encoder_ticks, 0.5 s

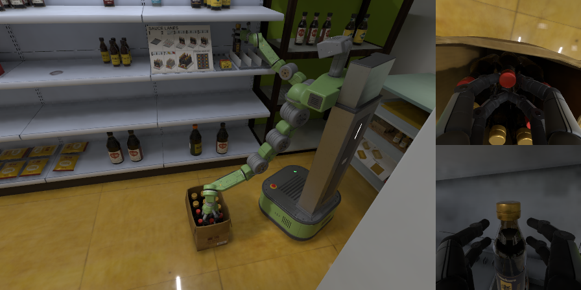R joints -10 86 17 24 136 47 -76, 913 -142 1107, 98 -18 1, -18 -98 -1, 64, tips 18 -40 146, 18 40 147, -18 40 146, -18 -40 146. L joints 75 25 3 47 27 -90 -153, 205 647 248, 0 0 -100, 26 97 0, 21, tips 19 17 146, 18 -21 146, -18 -5 145, -18 5 145. Torso joints 312. Base. Camera -497 1189 1489, 61 -51 -60, -62 -78 3
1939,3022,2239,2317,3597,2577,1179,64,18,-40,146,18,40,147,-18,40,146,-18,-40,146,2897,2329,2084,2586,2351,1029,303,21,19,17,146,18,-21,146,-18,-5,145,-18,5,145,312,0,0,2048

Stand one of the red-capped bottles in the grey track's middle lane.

1926,2881,2396,2393,3600,2682,1090,64,18,-40,146,18,40,147,-18,40,146,-18,-40,146,2898,2328,2085,2587,2352,1027,304,6,19,-5,135,18,10,131,-18,22,127,-18,-22,127,312,0,0,2048
